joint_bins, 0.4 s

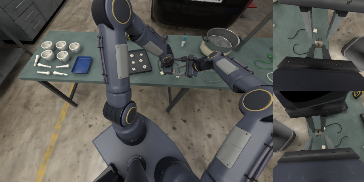R joints -29 67 1 59 22 56 65, 523 207 144, -14 59 -79, 75 58 30, 41. L joints 19 24 15 115 -49 19 -24, 500 243 128, 44 -12 -89, -75 -59 -30, 24. Torso joints 542. Camera 17 50 717, 31 35 -88, 75 -67 0

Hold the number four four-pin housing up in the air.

126 134 129 126 129 123 128 95 128 128 128 128 128 128 128 2 128
